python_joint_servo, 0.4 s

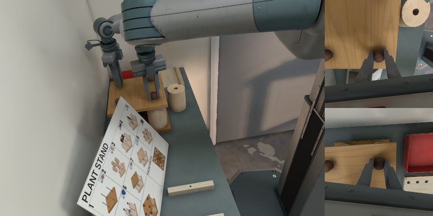R joints 61 30 -63 69 62 -91 37, 717 -272 180, 0 -1 -100, -7 -100 1, 28. L joints 88 -8 -118 78 93 -63 12, 551 -146 179, 0 0 -100, -96 -28 0, 28. Torso joints 911. Base. Camera 434 669 768, 8 -77 -63, -99 -1 -12
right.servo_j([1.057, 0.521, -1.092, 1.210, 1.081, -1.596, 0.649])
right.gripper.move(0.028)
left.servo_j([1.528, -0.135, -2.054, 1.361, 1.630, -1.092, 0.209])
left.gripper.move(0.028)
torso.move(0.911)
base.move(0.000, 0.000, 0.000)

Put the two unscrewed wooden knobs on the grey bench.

right.servo_j([1.114, 0.547, -1.211, 1.213, 1.172, -1.528, -0.373])
right.gripper.move(0.000)
left.servo_j([1.548, -0.146, -2.084, 1.366, 1.654, -1.063, 1.270])
left.gripper.move(0.000)
